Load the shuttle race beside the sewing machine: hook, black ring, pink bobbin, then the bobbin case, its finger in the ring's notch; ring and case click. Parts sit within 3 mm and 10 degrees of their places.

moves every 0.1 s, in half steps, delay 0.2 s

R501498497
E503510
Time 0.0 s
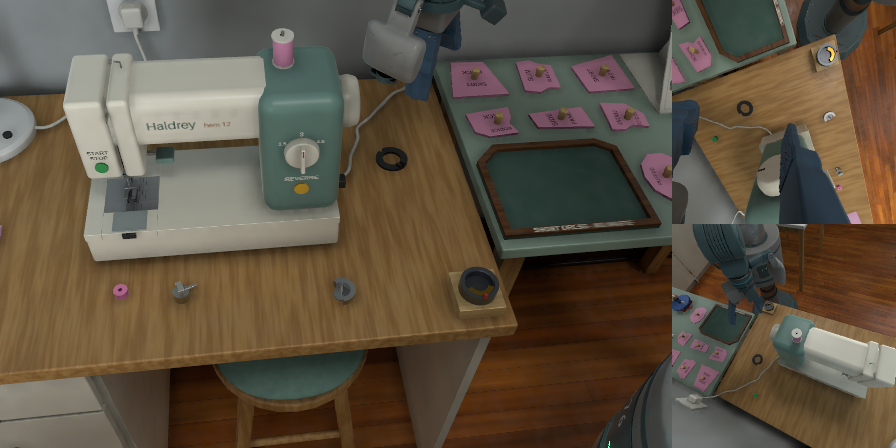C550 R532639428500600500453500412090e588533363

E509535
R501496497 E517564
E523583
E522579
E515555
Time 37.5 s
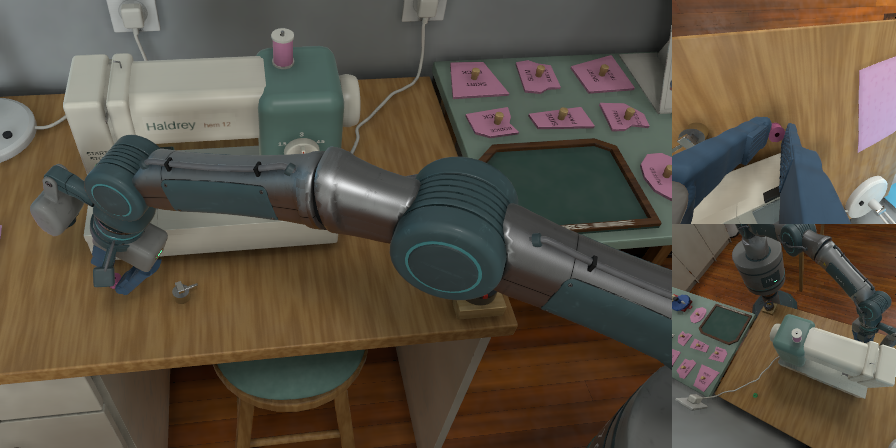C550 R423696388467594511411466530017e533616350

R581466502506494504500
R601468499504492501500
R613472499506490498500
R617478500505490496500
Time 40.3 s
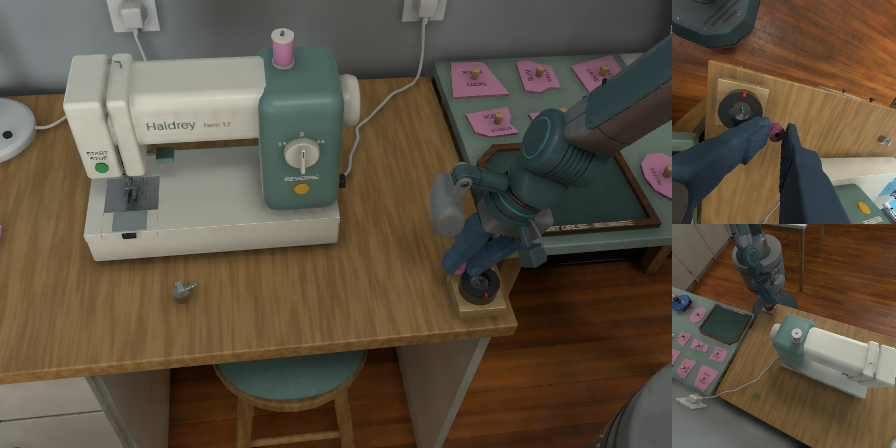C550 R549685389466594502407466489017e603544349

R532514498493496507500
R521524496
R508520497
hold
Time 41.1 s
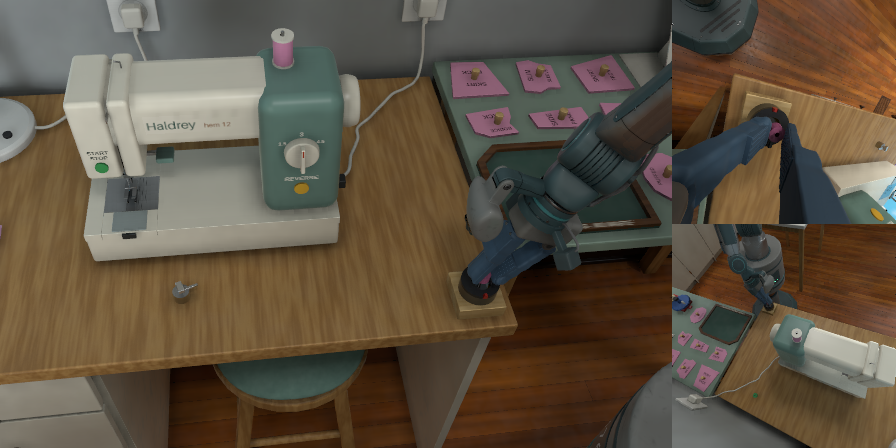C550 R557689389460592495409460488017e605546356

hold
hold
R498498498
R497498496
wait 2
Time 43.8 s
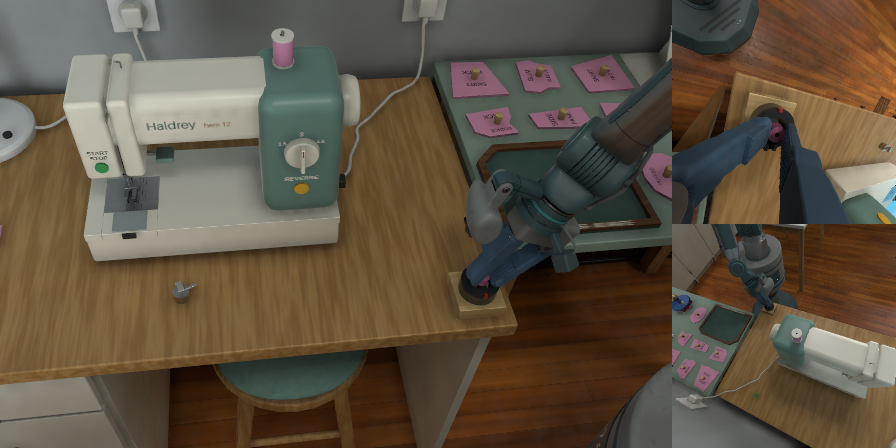C550 R557692390460591494409460487017e603547359

hold
hold
R500498498
R498490498
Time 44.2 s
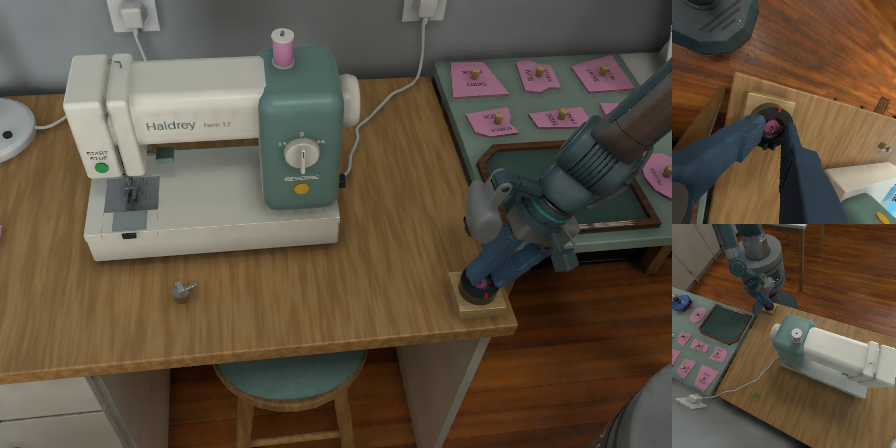C550 R557692390460592494409460487025e603547359

R498478498
R498468498500500502509
R498462498
R498468498
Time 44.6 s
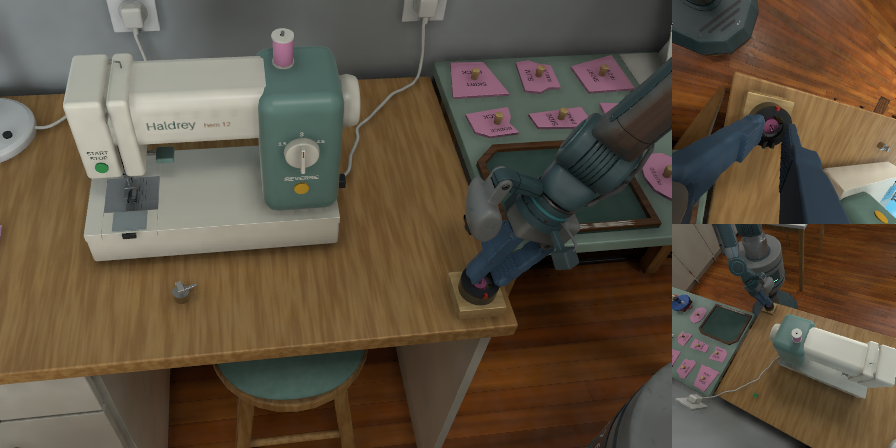C550 R557689390460592494409460488026e605545356

R498476498
R498486498
hold
hold
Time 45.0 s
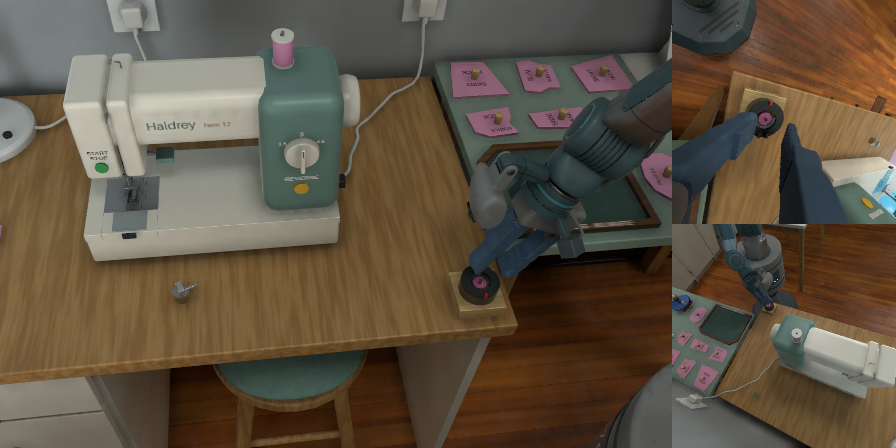C550 R556684390460591494410459488035e607543352

hold
R484498498505504495505
R470496500507510491500
R458494499509512489500
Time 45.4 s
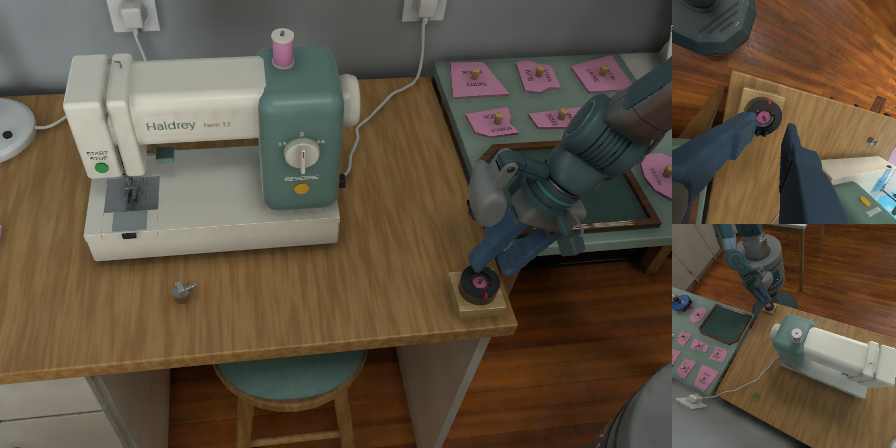C550 R556684390460591494409459488035e607543352

R460494500509514491500
R458494501509514493497
R458494500508514492500
R454494501506516494500
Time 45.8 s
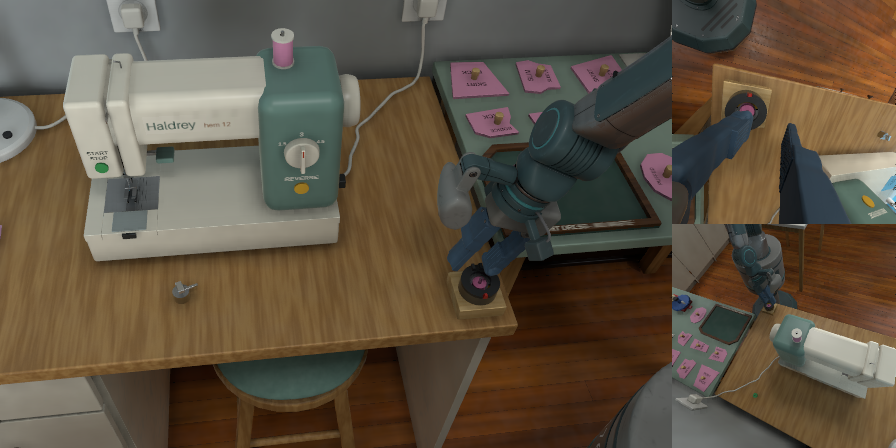C550 R548683390467594503406467494040e603543348

R450494500506518496500
R448494499506518498500
R446494497506518500500
R446496496502518500500
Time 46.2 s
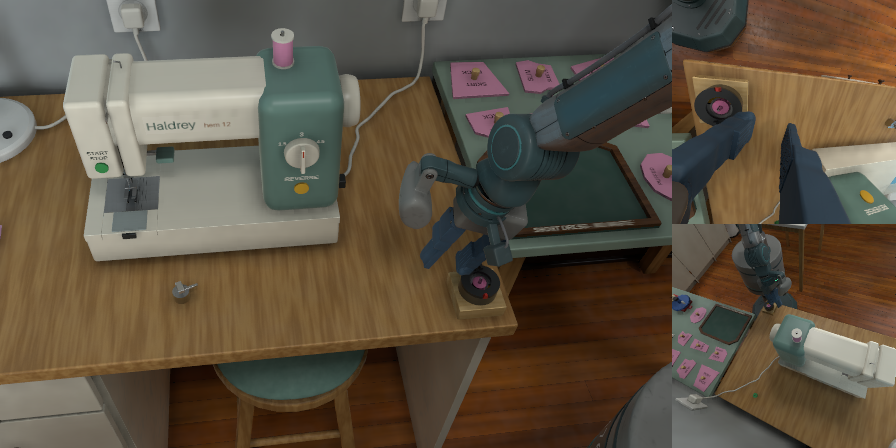C550 R538683390472595511404471503037e598544346

R445496498500520502500
R447496500499520504500
R447496498499520504500
R430496497495526507500
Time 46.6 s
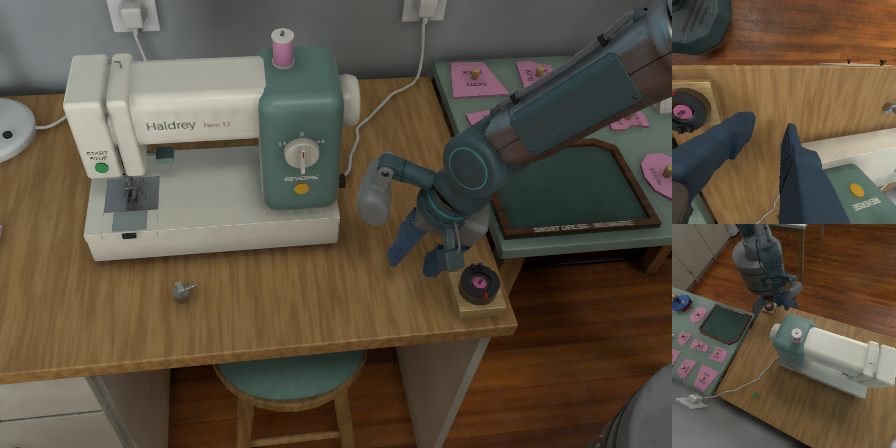C550 R526682390474595516405471516037e591546345

R410494495492532510500
R400494496489534512500
R402496495487534511500
R401498495488536512500
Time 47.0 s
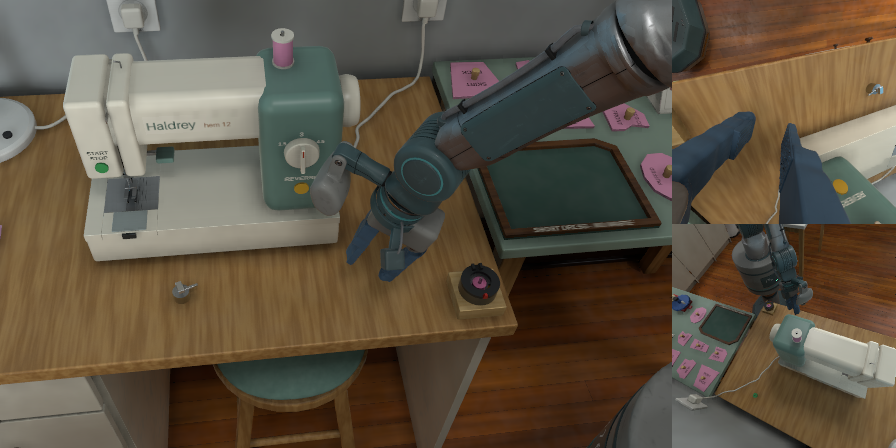C550 R508682390472595517413468538037e581551345

R400498495488536511500
R399500493488534510500
R398502495489534508500
R397506497490534503500
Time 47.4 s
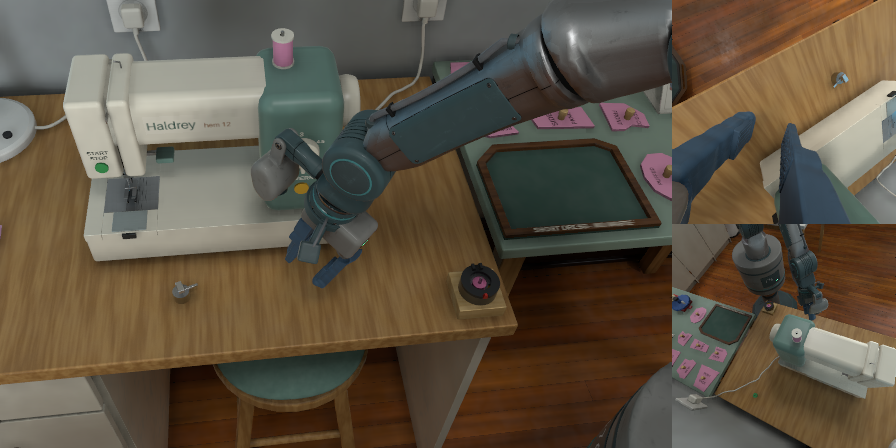C550 R489682389470594516426467559037e573556346

R395508496492534500500
R399516496496532493500
R407520496499528489500
R415526497501526486500
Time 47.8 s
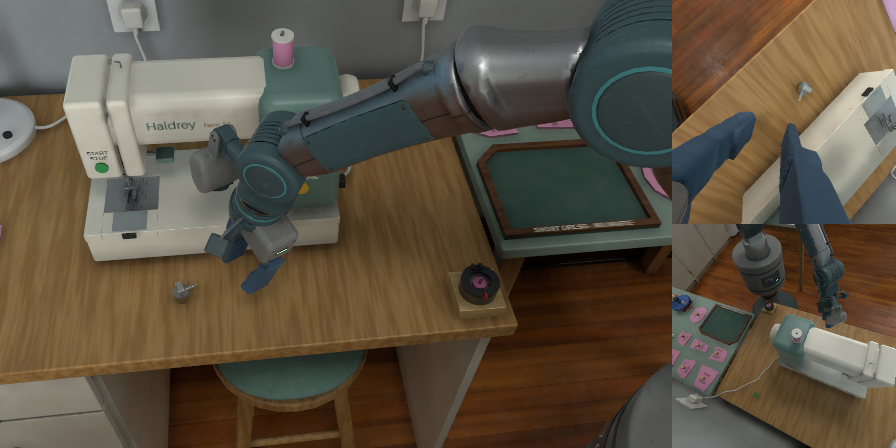C550 R468684389474595516443471577037e560567347

R425528501504522486500
R452530502503514490500
R479528500502506496500
R497514501502502501500
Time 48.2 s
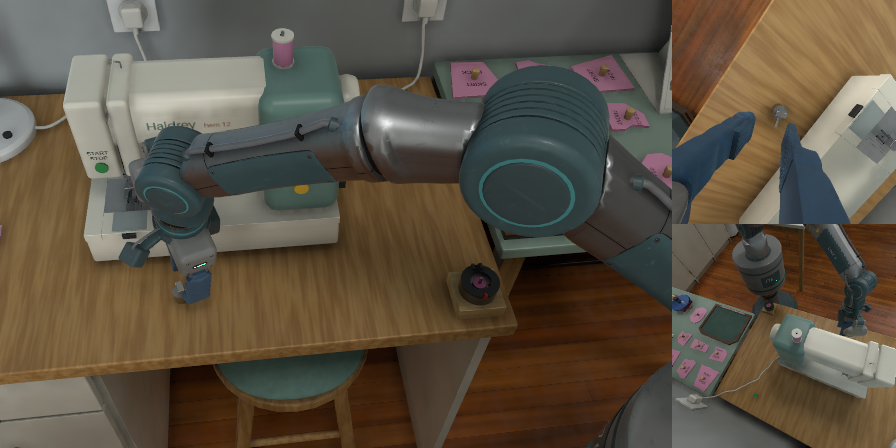C550 R451690388488597520455476586037e543587346

hold
hold
R502498501
hold
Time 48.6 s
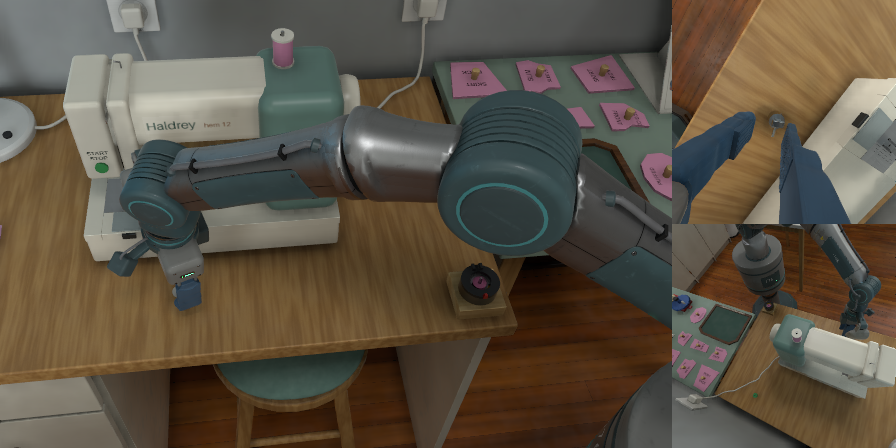C550 R449693388489597521456476586037e540593346

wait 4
R504496502
hold
R504496502
hold
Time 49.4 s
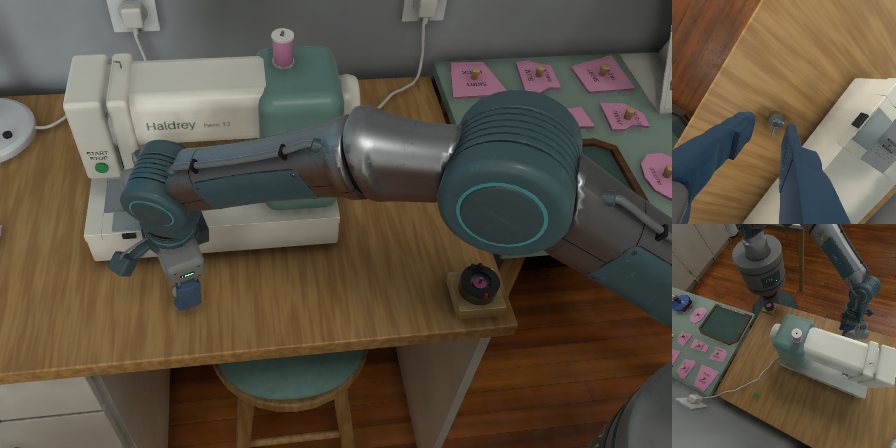C550 R449693389489597521456476586037e540593346

hold
R498508504
R495520509500502500500
R495530509
R496526507500502500493
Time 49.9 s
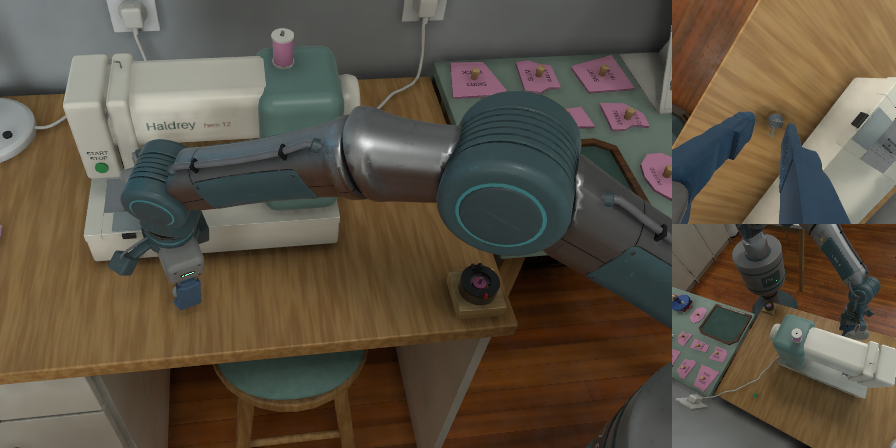C550 R449694389489597521456476586037e540594347

R501522503
R502516501
hold
hold
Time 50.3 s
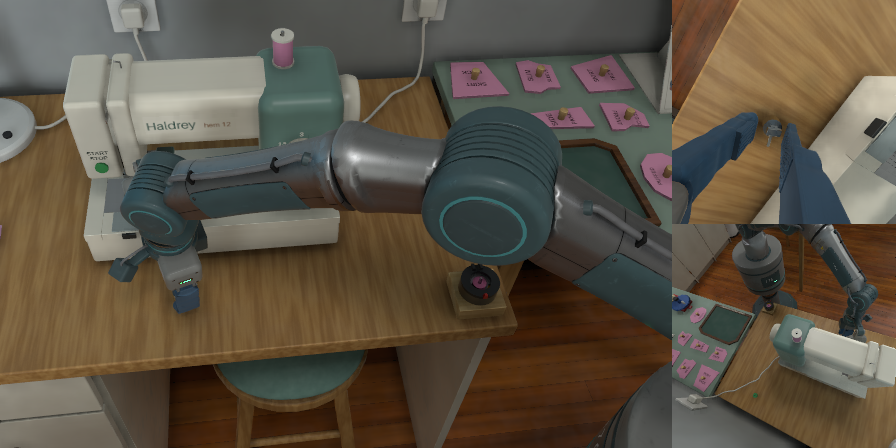C550 R448701391489597521457476587030e538599348

hold
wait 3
R503498499500500500493
R504498497500500500480
hold
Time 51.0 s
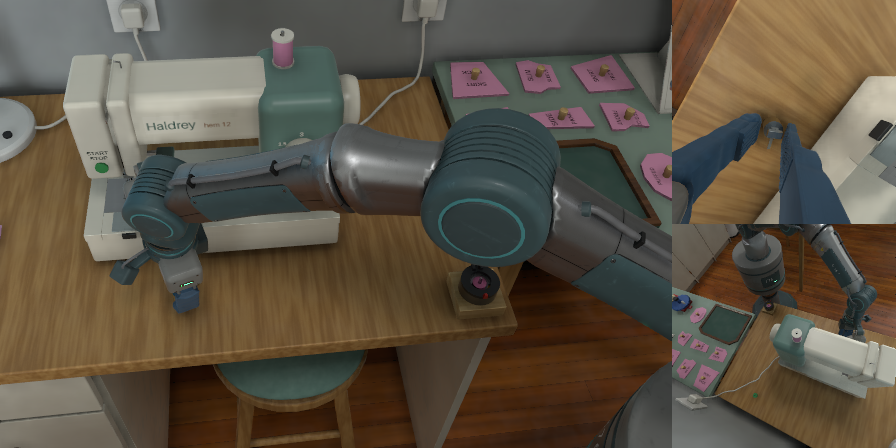C550 R448701390489597521457476587030e538599348

hold
R503496499
hold
R503492499
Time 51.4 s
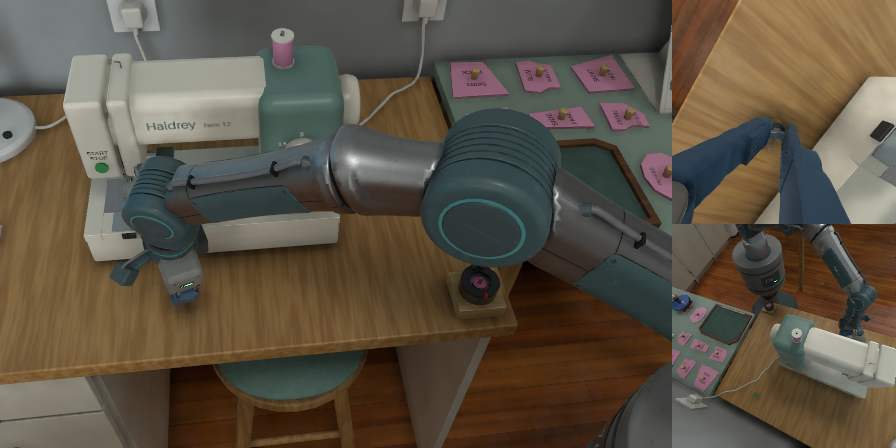C550 R448701390489597521457476587016e538599348

R503486499
R503478499
R503472499
R503470499
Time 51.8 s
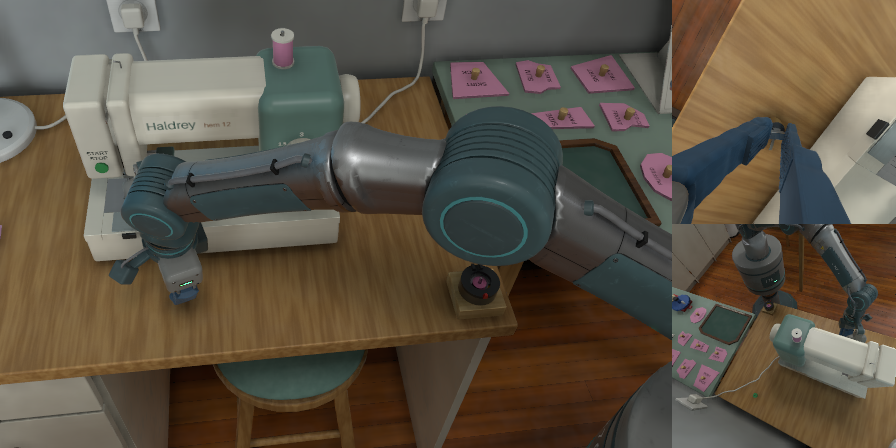C550 R448700390489597521457476587016e538599347

R502470501
R502476501
R502484501
hold
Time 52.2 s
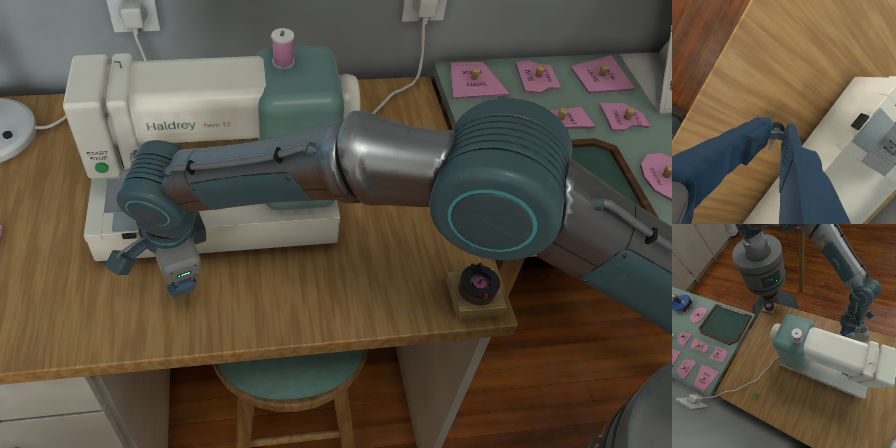C550 R448694390489597521457476587016e539596347

hold
R503496499
hold
R506496501501498503500
R520490501500494504500
R538482501497488510500
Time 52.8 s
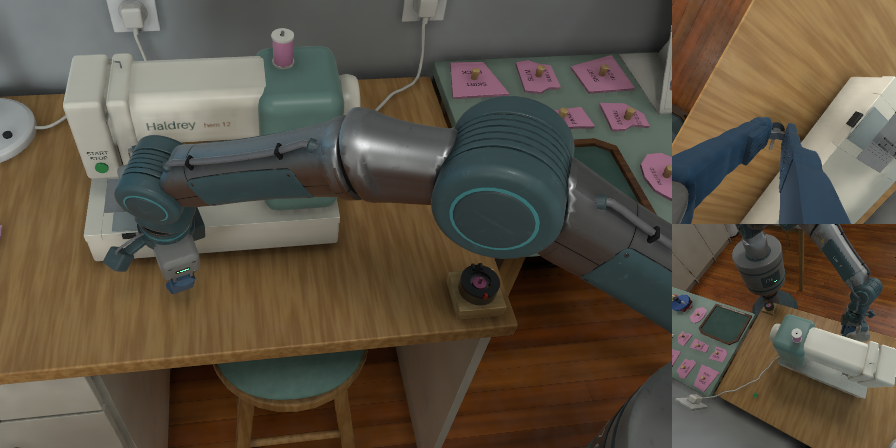C550 R448693390489597521457476587016e539595347

R564474497497480514500
R588472498499472515500
R602470498502466513500
R607472500503464509500
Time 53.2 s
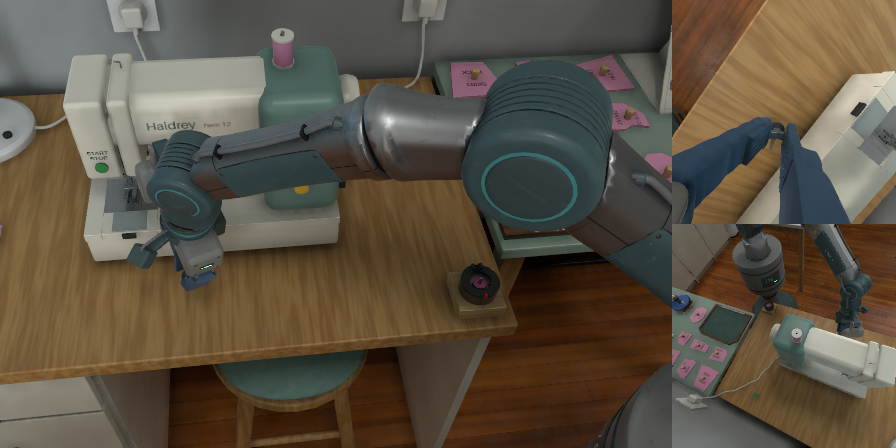C550 R457690390480596519450473582016e550577347

R608476501506464505500
R609480501508466500500
R605486499510466493500
R601490498512464490500
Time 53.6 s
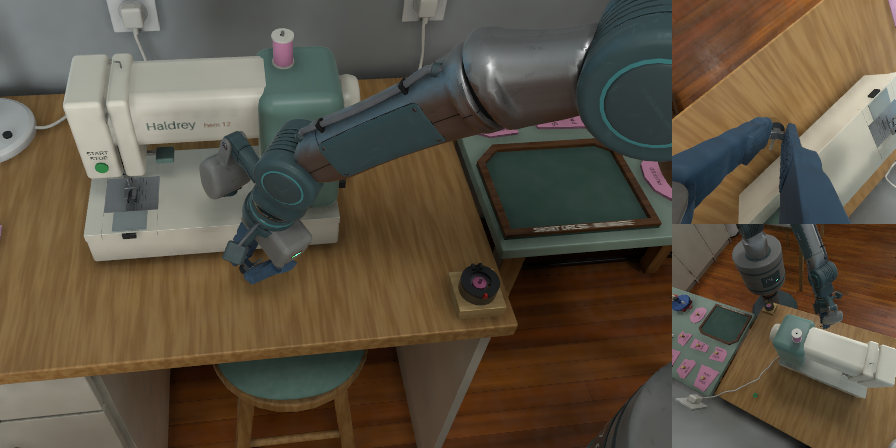C550 R476685390469594516435466568016e563564347

R600490499513464488500
R600490503511466488500
R602488502512466489500
R603488501512466488500
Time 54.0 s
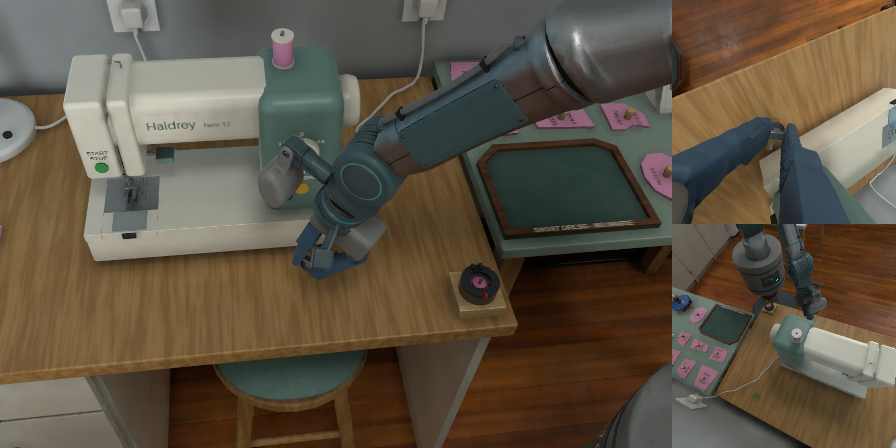C550 R499683390470594517417465543016e578553346

R604488500512466486500
R604488500509466489500
R605492498508466490500
R605496496505468493500
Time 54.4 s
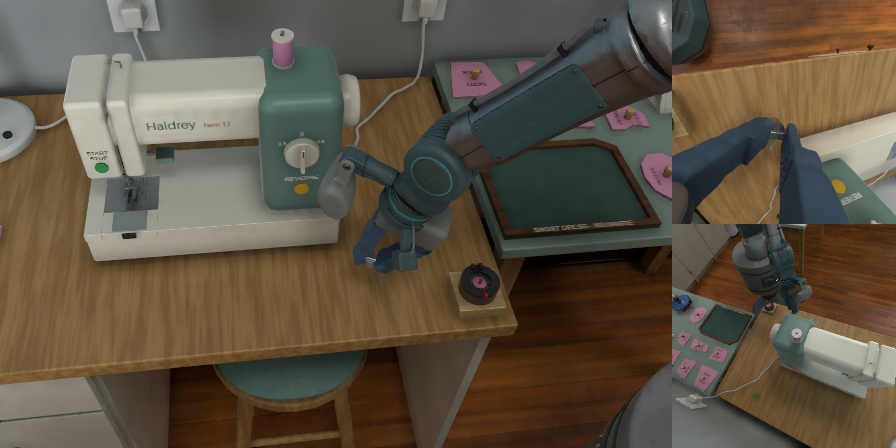C550 R520681390473595518407470518016e590546344

R587498498501474496500
R566500498500482498500
R552502500498486498500
R550502499498486500500
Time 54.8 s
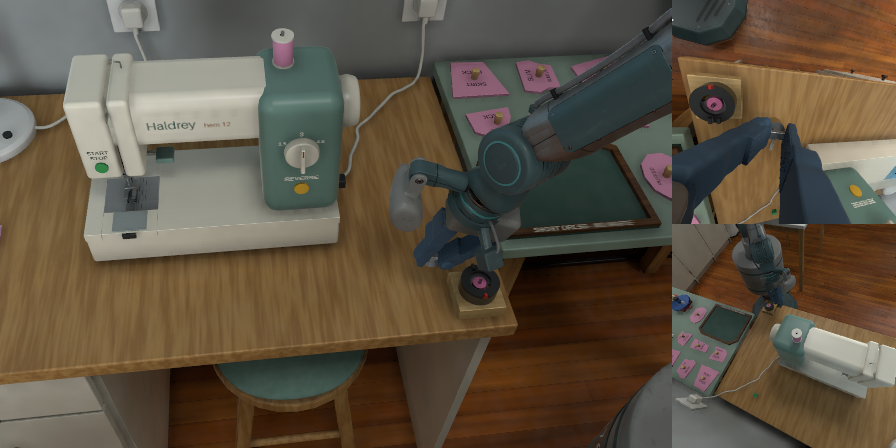C550 R540680390472595515404472498016e600542342

R548502498498486500500
R546504498498488502500
R544506497498490502500
R540508499500490502500
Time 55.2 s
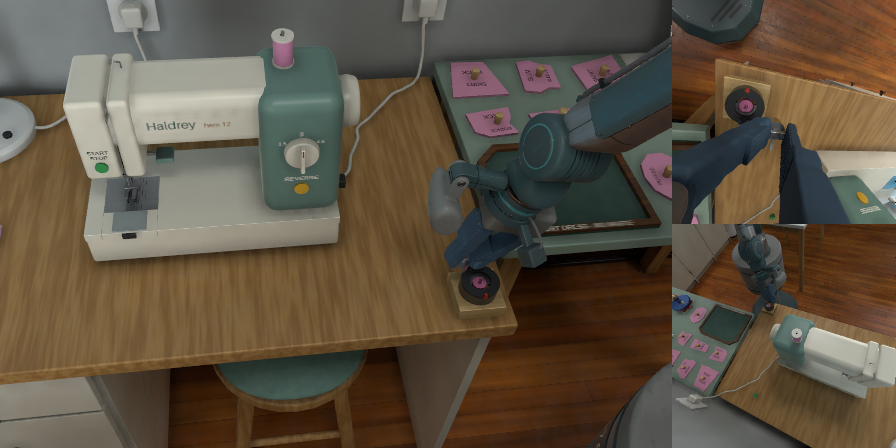C550 R548681390471595511404472490016e604541343

R530516497500492502500
R519524496
R510518497
hold
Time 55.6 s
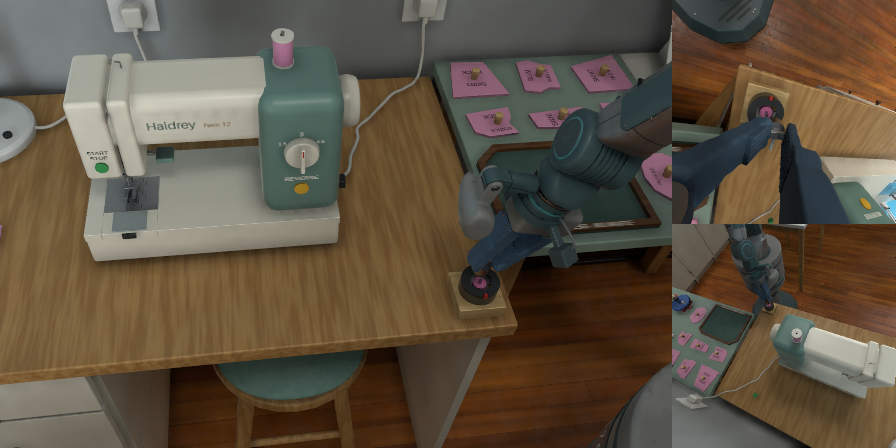C550 R557684389468595508406470484016e606542346

hold
hold
hold
hold
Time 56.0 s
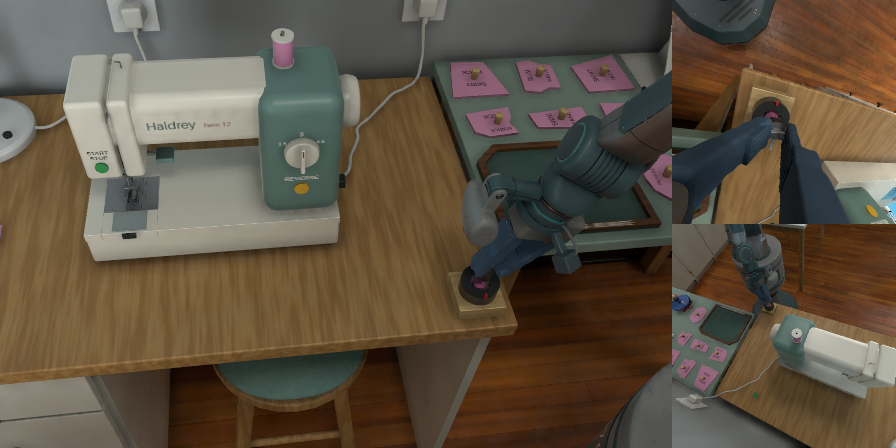C550 R557685389469595508406470484016e606542346

R500498498
R499500496
hold
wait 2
R500508498500498498500
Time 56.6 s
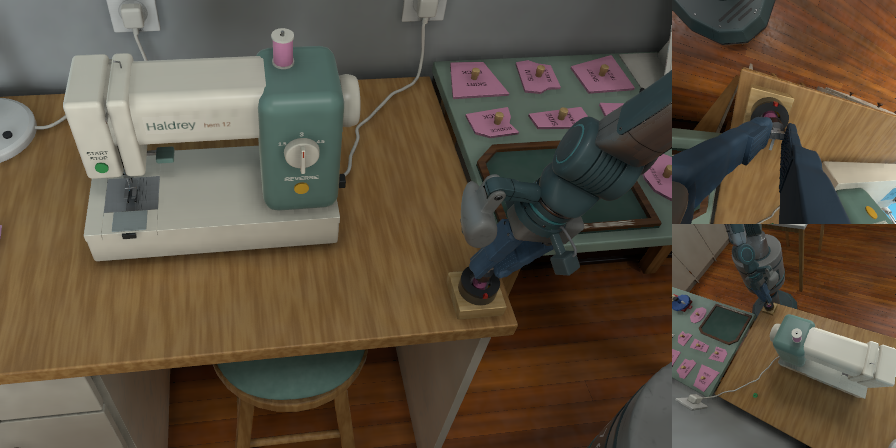C550 R557686389469595508406470483016e606542346

R498518498501498494500
R498520498
R502516498
R504508499
hold
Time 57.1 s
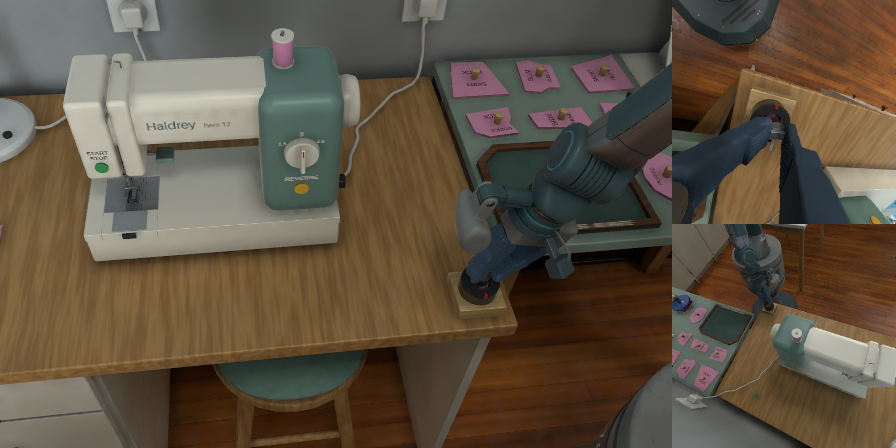C550 R557689389471596508405473482016e603543349

hold
hold
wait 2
R500500498
R500502498498500502500
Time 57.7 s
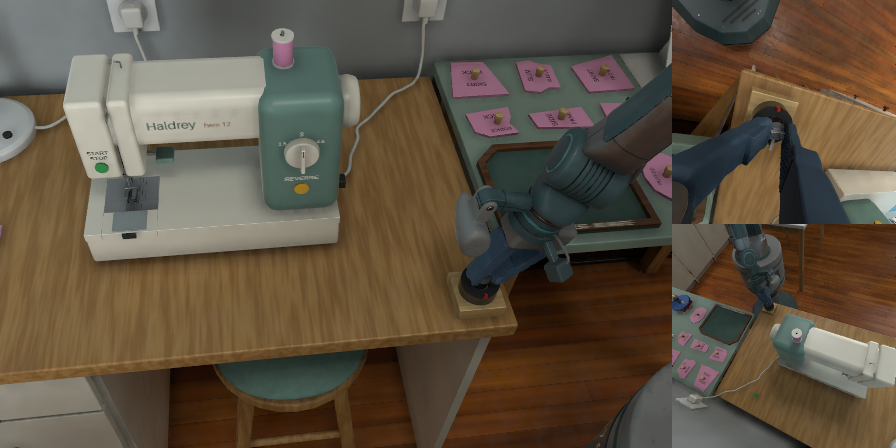C550 R557690389471595508405473483016e602544350

R500502498
R502502498
R502502500
R500502502
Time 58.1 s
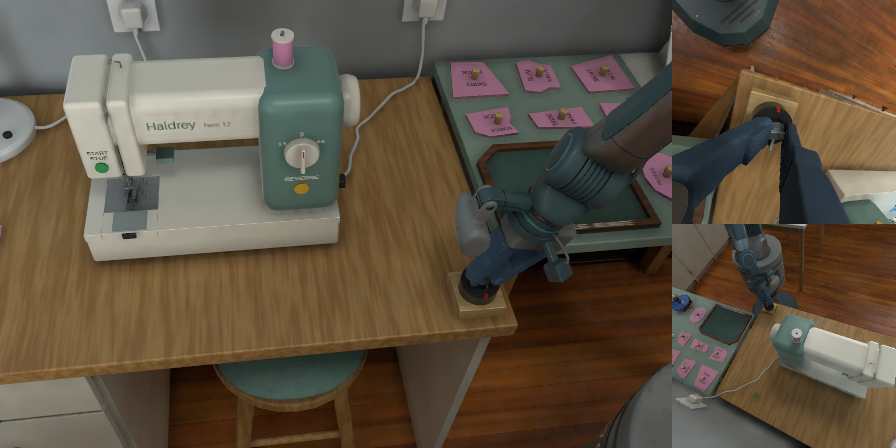C550 R557691389471595507406472483016e602544351

R497502504494500499500
R497502504486500498500
R499504504484500500500
R500504502486500500500
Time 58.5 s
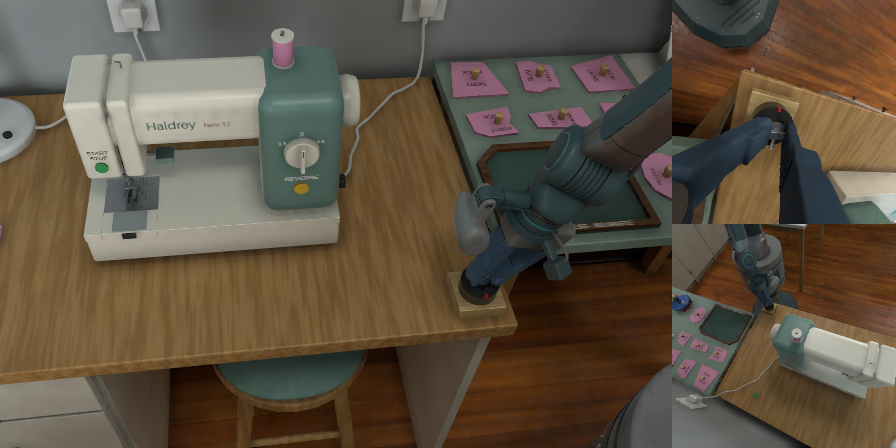C550 R557691389472596502405472484016e601545353

R502506500490500499500
R502508500496500499500
hold
hold
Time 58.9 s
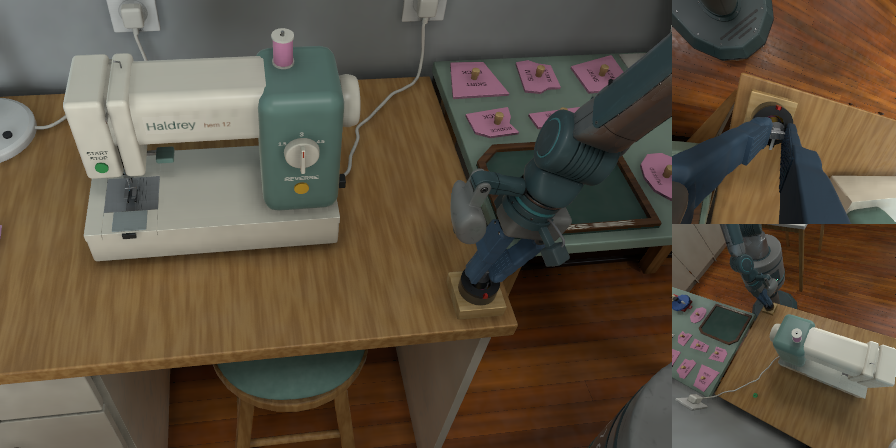C550 R557691390473596495405472486016e601546355

hold
R500502498504500501500
R501498496510500501500
R499494494516500502500
R499492492520500503500
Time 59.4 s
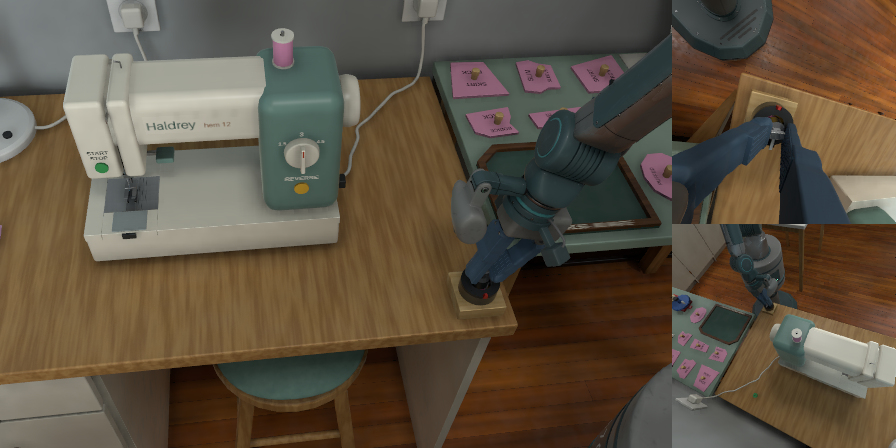C550 R557691390472596496405472486016e601546355

R501492494514500502500
hold
hold
hold
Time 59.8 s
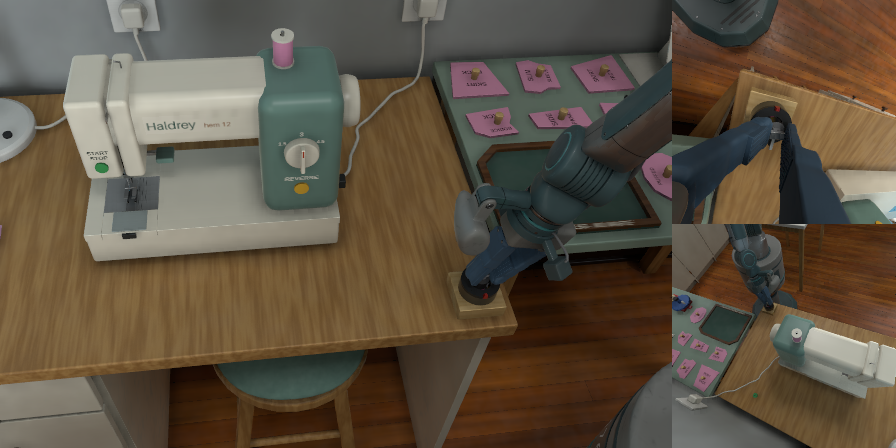C550 R557690389471595507405472483016e602544350

R505498497502500500500
R507500497
R507502497502500502500
R502502498
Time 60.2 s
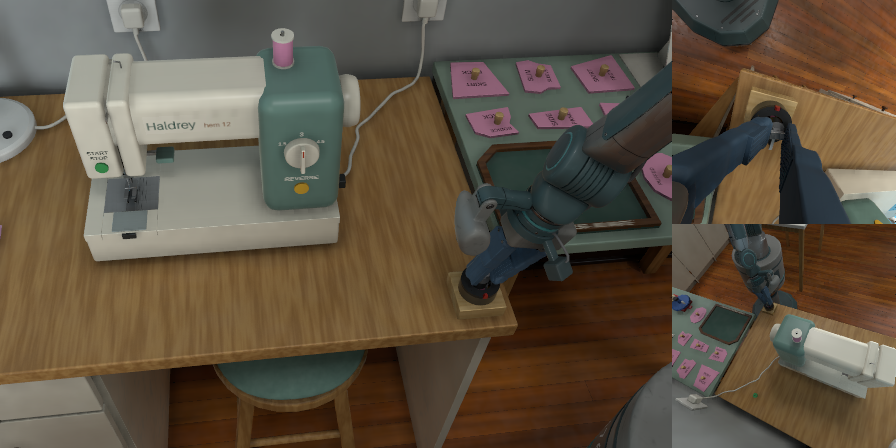C550 R557690389471595507405472483016e602544350

R500502502
R497500504
R497500504494500499500
R500500500486500498500
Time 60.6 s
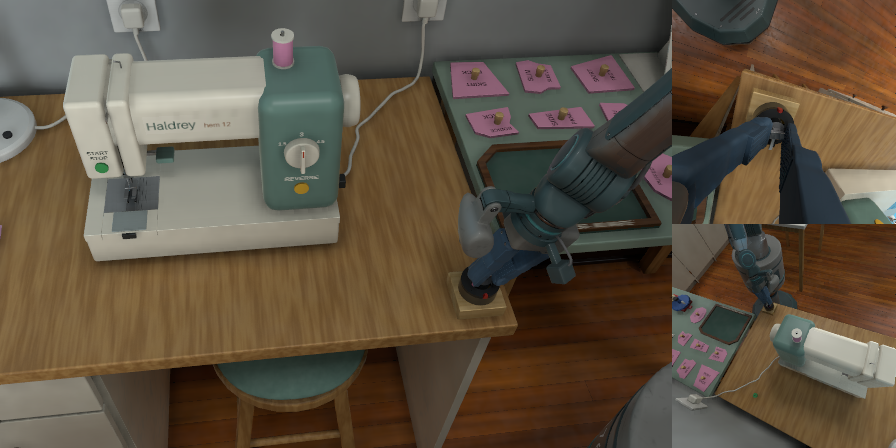C550 R557691389470595508406471483016e602544351

R502500500482500497500
R504500503484500498500
R502502500
R502502498
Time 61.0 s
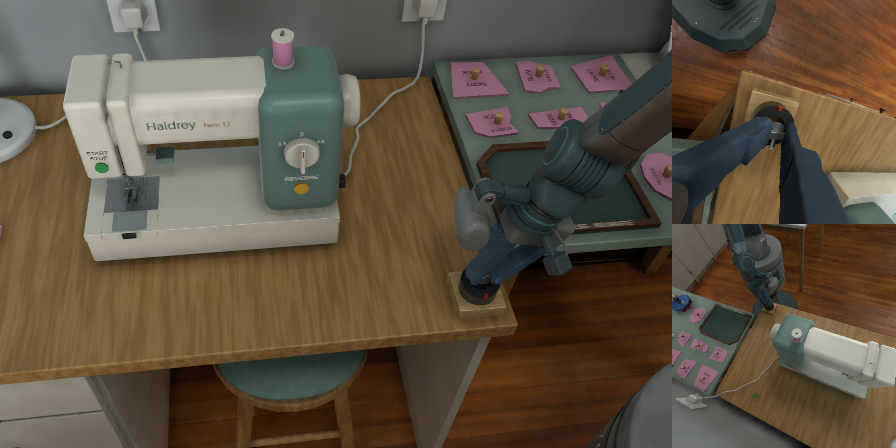C550 R557691390471596499405471485016e602546355

R500500498
hold
hold
R502504498
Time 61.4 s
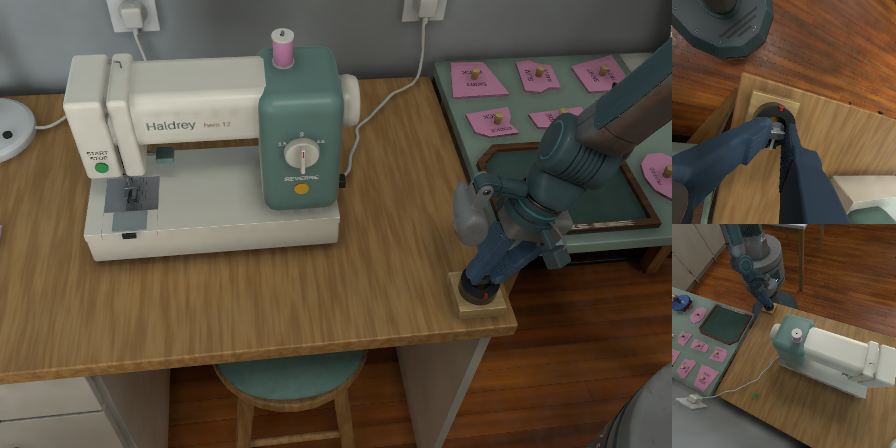C550 R557692390471596496405471486016e601546355

R502508498
R502508498
R502504498
R502502498
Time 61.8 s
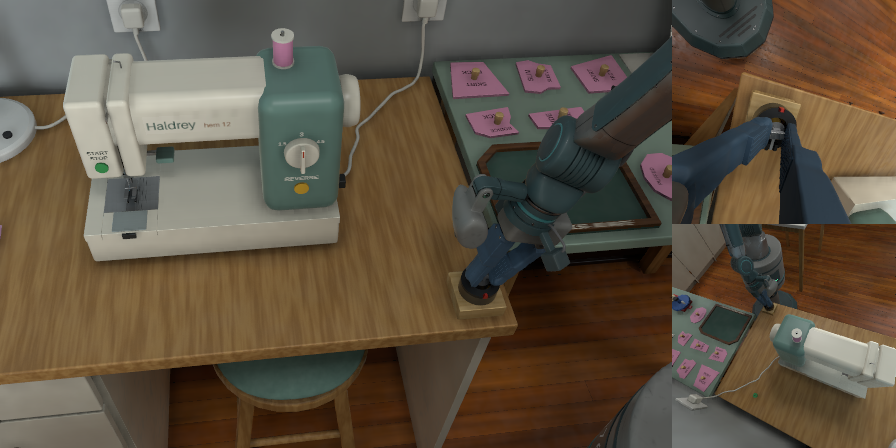C550 R557693390471596496405471486016e601547356

hold
hold
R502498498
hold
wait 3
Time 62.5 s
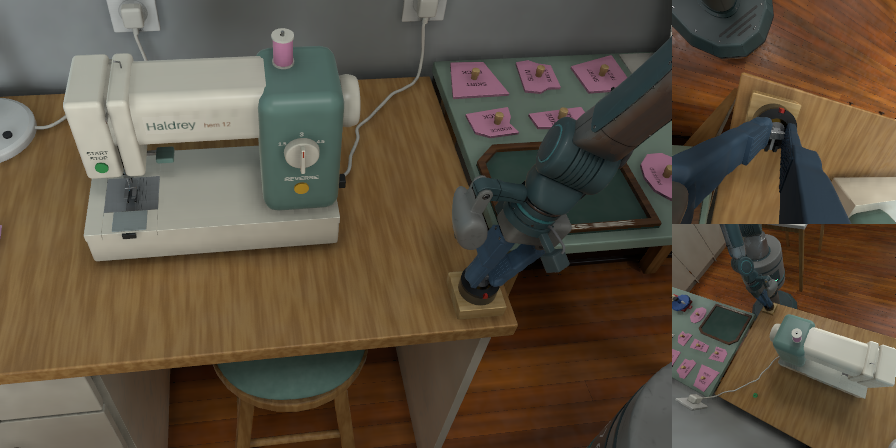C550 R557693390471596497405471486016e601547357

hold
hold
hold
R500498498500500500515
R500498498500500500508
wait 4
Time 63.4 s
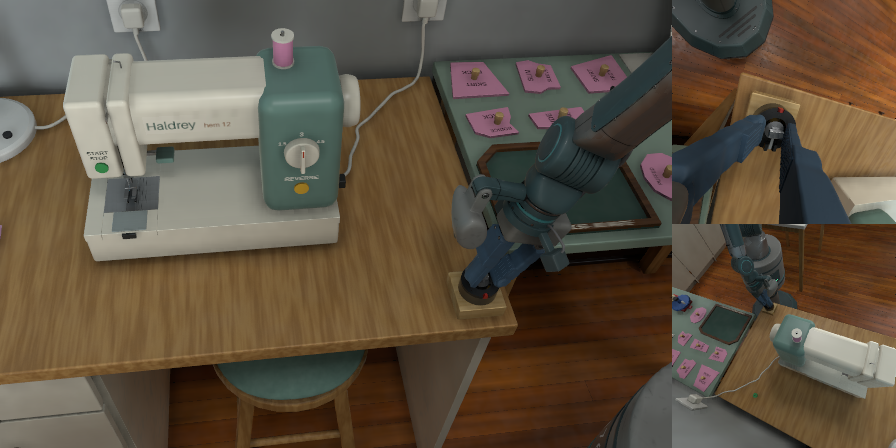C550 R557693390471596496405471486024e601547356

R500496498
R498486498
R501470496502500498510
R511448492511502495500
R522434485519502493520
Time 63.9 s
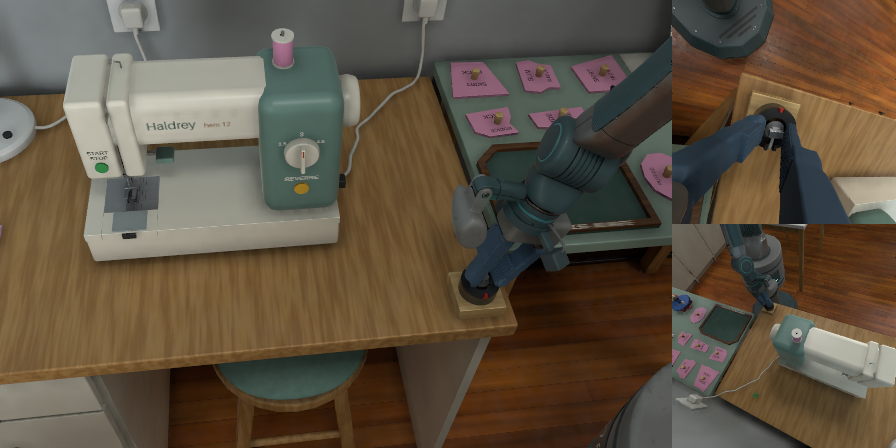C550 R557692390472596496405471486024e602546354

R522436485521502493500
R515448490517502494500
R509456493513502494500
R509456491513502494505
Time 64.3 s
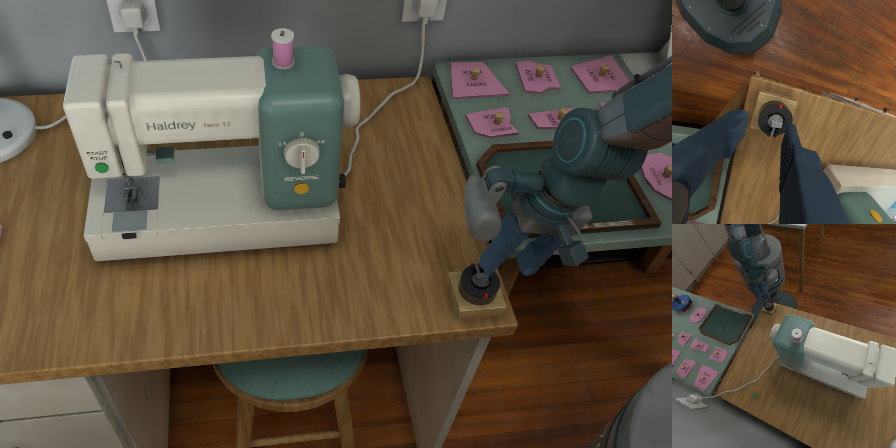C550 R560681388475597507404477484044e609540341

R511454489515502494500
R511460489513502496500
R509476493
hold
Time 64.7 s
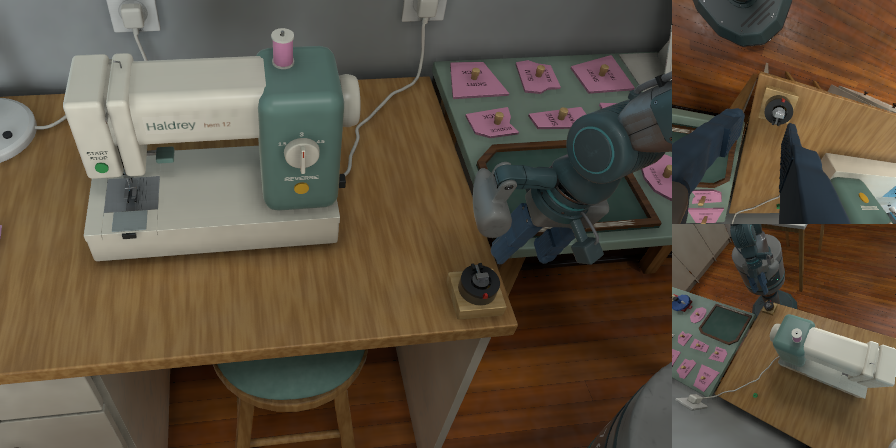C550 R562672386480596517403482484049e616537330

hold
R500498500502500500500
hold
hold
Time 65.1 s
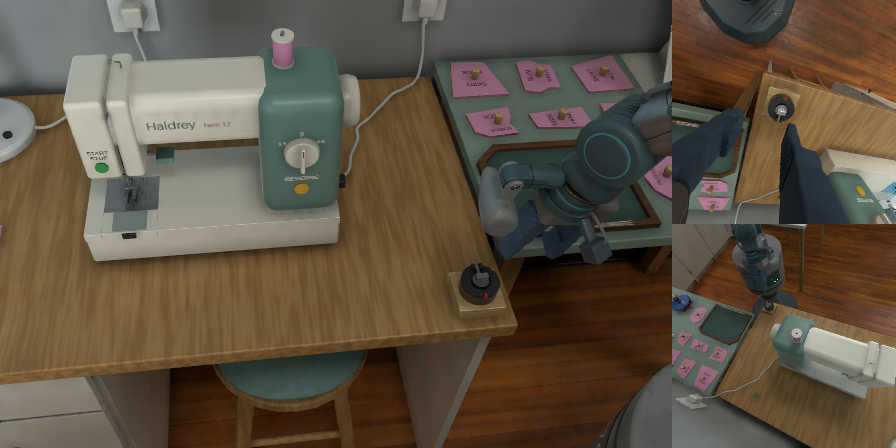C550 R563669386481596520403484484049e618536327

hold
hold
hold
hold
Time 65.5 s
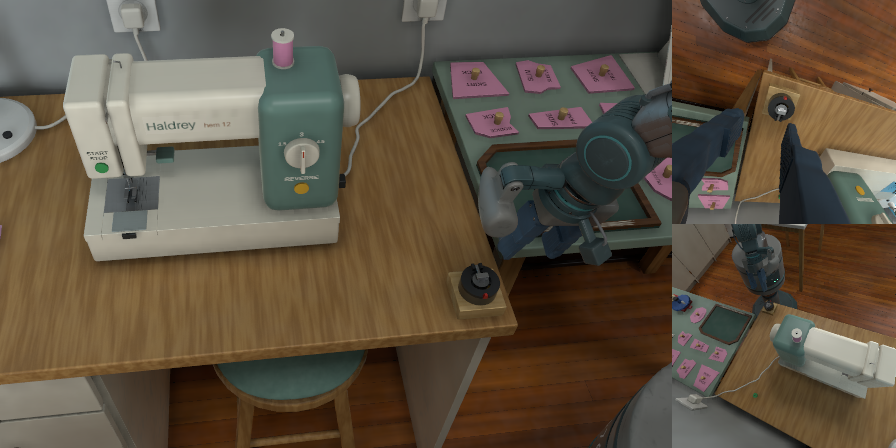C550 R563669386481596521403484483049e619536326

hold
hold
hold
hold
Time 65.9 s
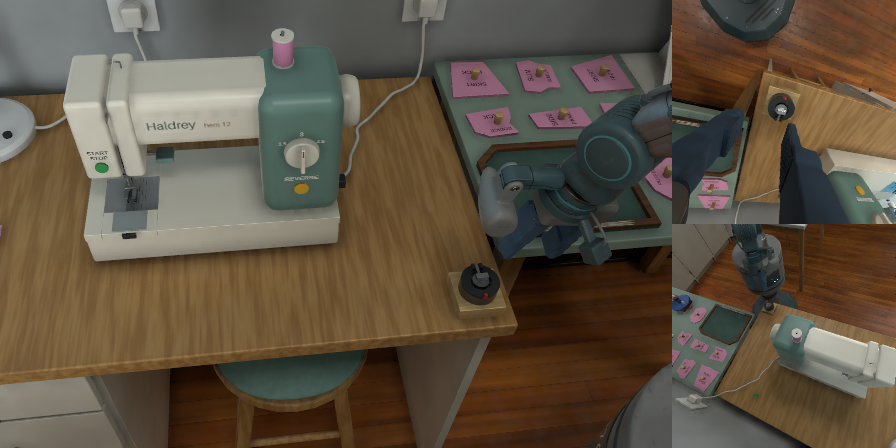C550 R563669386481596521403484483049e619536326

hold
hold
hold
hold
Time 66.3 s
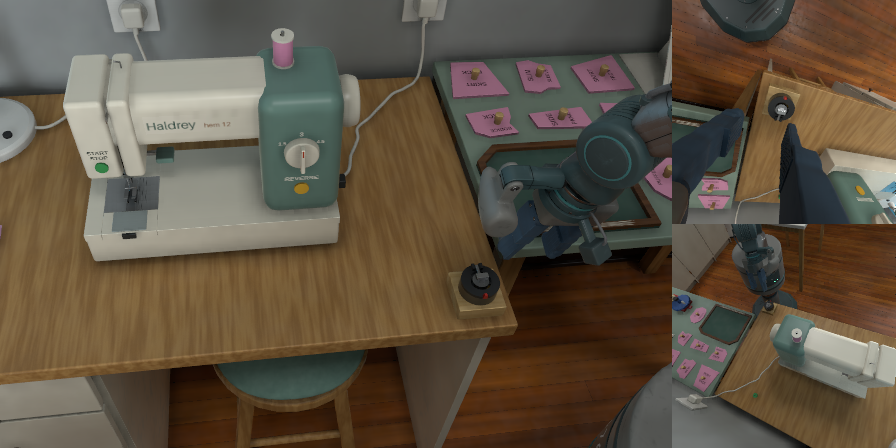C550 R563669386481596521403484483049e619536326

done
